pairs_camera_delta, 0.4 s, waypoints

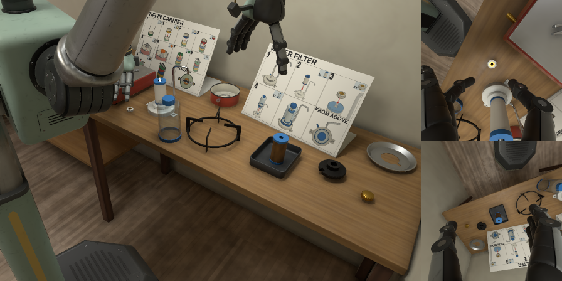R 111 -196 798, -4 80 60, -63 -49 60, 126, tips 0 -75 145, 23 74 147, 0 74 147, -23 74 147. L -323 -206 1353, -3 80 60, 7 -60 80, 61, tips 0 40 145, 23 -101 131, 0 -39 146, -23 -102 129. Base. Camera 1550, 4 -80 -60

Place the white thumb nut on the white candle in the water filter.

R: position x=+0 y=+0 z=+0 rotation rx=+0.0 ry=+0.0 rz=+0.0 | L: position x=-6 y=+40 z=+29 rotation rx=+0.4 ry=-7.0 rz=-5.5 grip=+1 thumb thumb_x=+0 thumb_y=+0 thumb_z=+0 index index_x=+0 index_y=-2 index_z=-2 middle middle_x=+0 middle_y=+0 middle_z=+0 ring ring_x=+0 ring_y=+0 ring_z=+0 | base forward=+0 left=+0 turn_left=+0.0
